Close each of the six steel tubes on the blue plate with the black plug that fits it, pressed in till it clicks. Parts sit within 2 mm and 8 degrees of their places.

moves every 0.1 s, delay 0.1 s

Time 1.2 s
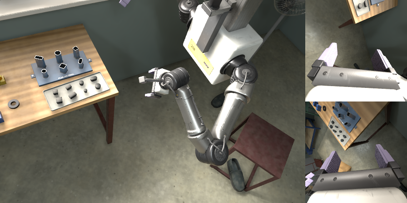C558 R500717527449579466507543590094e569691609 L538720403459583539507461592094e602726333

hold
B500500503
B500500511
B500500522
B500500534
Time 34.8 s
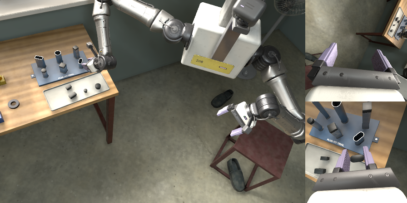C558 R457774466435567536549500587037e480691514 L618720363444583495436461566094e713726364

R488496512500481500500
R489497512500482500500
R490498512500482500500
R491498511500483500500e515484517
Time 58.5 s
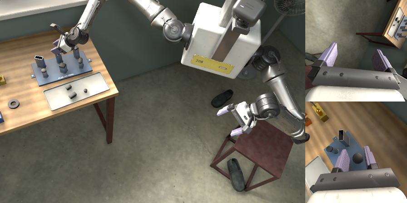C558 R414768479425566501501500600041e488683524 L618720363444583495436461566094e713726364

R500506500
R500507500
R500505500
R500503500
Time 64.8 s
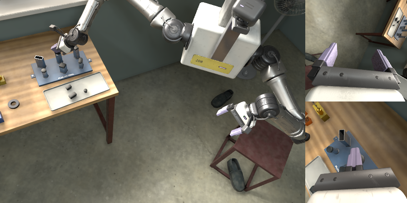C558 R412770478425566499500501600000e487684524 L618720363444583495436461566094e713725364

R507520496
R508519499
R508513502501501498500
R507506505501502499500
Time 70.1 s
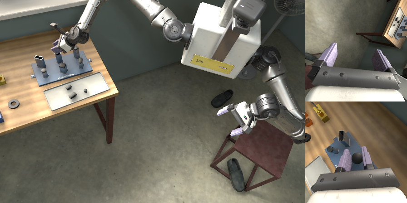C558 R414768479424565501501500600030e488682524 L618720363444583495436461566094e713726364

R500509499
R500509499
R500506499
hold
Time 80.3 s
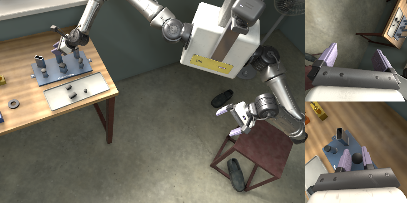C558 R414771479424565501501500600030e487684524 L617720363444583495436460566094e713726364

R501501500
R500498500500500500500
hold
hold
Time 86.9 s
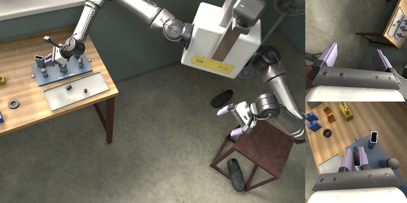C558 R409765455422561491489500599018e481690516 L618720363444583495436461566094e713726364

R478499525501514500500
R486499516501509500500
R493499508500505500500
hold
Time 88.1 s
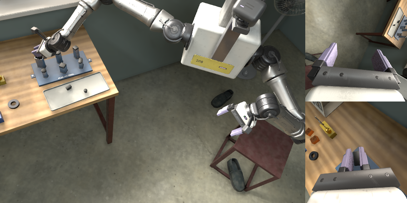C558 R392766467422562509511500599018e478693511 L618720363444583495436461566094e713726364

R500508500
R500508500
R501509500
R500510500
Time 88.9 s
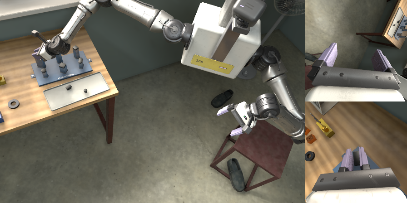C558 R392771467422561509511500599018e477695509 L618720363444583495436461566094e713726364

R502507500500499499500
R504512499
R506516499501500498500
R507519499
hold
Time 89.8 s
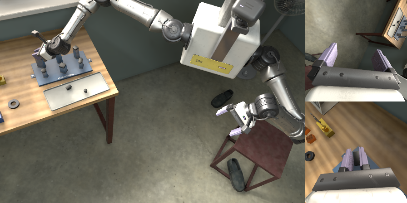C558 R392771467421561509511500599018e477695509 L618720363444583495436461566094e713726364

R500499500
R499498500
hold
hold
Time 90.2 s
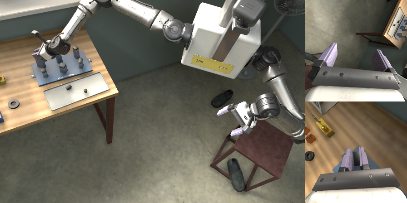C558 R392771467422561509511500599018e477696509 L619720363444583495436461566094e713726364

hold
R500498500500500500514
hold
hold
hold
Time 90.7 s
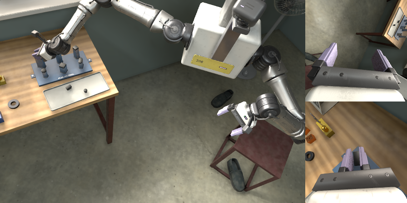C558 R392771467421561509512500599024e477696509 L619720363444583495436461566094e713725364

hold
hold
R501494500
R501482500
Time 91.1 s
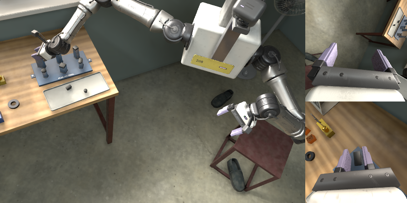C558 R392770467422561509511500599032e477695509 L619720363444583495436461566094e713726364

R508469499500500500508
R520460498
R530457497500500500517e517478525
R534459496e519480526
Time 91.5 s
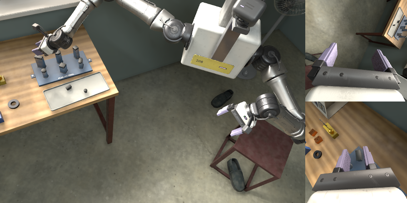C558 R399754467422561509511500599046e482687517 L618720363444583495436461566094e713725364

R530466496500500500507
R522475497
R513485498
R505494499
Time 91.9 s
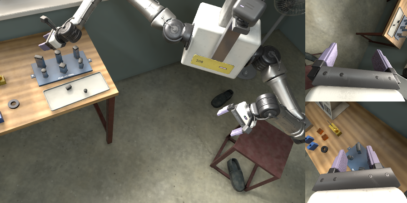C558 R409744465422561509511500599053e487683523 L618720363444583495436461566094e713726364

hold
hold
hold
hold
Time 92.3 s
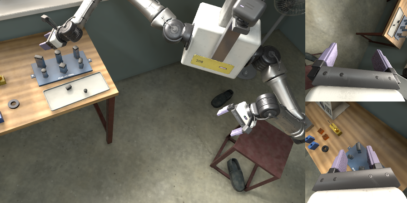C558 R409743465422561509511500599053e487682523 L618720363444583495436461566094e713726364

hold
hold
hold
hold
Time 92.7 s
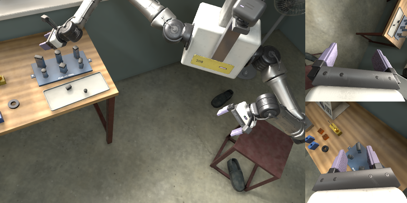C558 R409743465422561509511500599053e487682523 L618720363444583495436461566094e713726364

done
